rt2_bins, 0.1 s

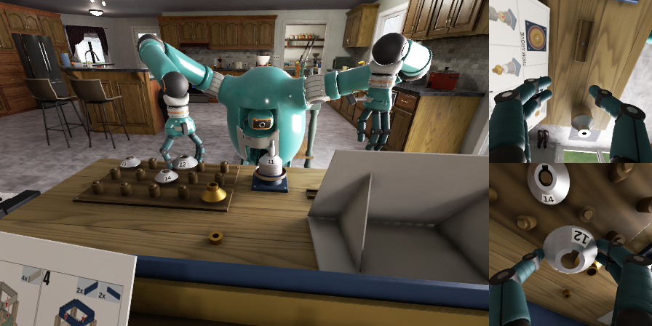R 529 -136 114, 0 1 -100, -79 61 1, 77, tips 0 -48 146, 12 45 147, -12 46 147. L 415 398 204, 0 -1 -100, -95 -30 0, 57, tips 0 37 146, 12 -37 147, -12 -37 147. Base. Camera 1119 260 423, -86 -28 -42, -31 95 0

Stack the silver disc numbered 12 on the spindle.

0 117 143 135 128 129 124 130 128 128 128 128 128 128 128 128 128 128 128 128 128 128 128 141 128 128 128 128 128 128 128 128 128 128 128 128
